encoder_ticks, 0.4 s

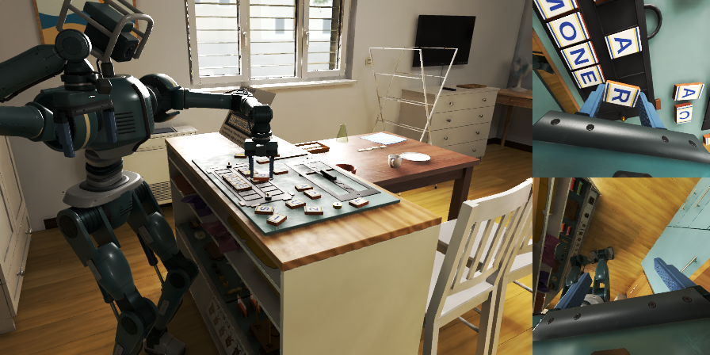R joints 158 78 -122 118 -61 114 -138, 301 -361 297, 0 0 -100, 0 -100 0, 110. L joints 83 36 -84 92 -95 92 -14, 495 155 73, 0 0 -100, 94 35 0, 55. Torso joints 407. Base. Camera 966 -964 522, -35 87 -36, 93 37 0
3849,2937,654,3390,1348,3349,481,110,2993,2454,1092,3096,964,3094,1894,55,407,0,0,2048

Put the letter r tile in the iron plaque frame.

3849,2937,654,3390,1349,3349,481,110,2964,2409,1090,3156,941,3088,2307,49,407,0,0,2048
